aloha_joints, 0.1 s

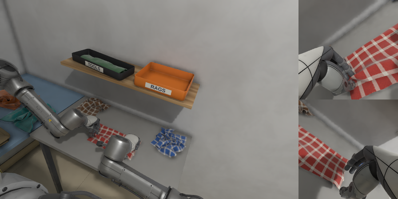R joints 37 47 -73 127 3 -84 87, 544 -137 67, 14 0 -99, 99 0 14, 43, tips 14 21 134, 25 81 136, 7 81 135, -12 81 131. L joints 67 44 -105 114 17 -71 115, 592 105 19, 4 0 -100, -100 -5 -4, 8, tips 16 -37 134, 25 -61 136, 7 -60 135, -11 -60 132. Torso joints 761. Base. Camera 62 -352 752, 78 25 -57, 38 -91 13
[1.172, 0.769, -1.835, 1.985, 0.293, -1.231, 2.016, 0.07, 0.016, -0.037, 0.134, 0.025, -0.061, 0.136, 0.007, -0.060, 0.135, -0.011, -0.060, 0.132, 0.650, 0.818, -1.267, 2.215, 0.047, -1.474, 1.523, 0.42, 0.014, 0.021, 0.134, 0.025, 0.081, 0.136, 0.007, 0.081, 0.135, -0.012, 0.081, 0.131, 0.761, 0.000, 0.000, 0.000]

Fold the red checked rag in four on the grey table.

[1.172, 0.769, -1.835, 1.985, 0.294, -1.231, 2.016, 0.00, 0.017, -0.040, 0.134, 0.025, -0.056, 0.136, 0.007, -0.055, 0.135, -0.011, -0.054, 0.132, 0.650, 0.818, -1.267, 2.215, 0.047, -1.474, 1.523, 0.42, 0.014, 0.021, 0.134, 0.025, 0.080, 0.135, 0.007, 0.081, 0.136, -0.011, 0.081, 0.131, 0.761, 0.000, 0.000, 0.000]
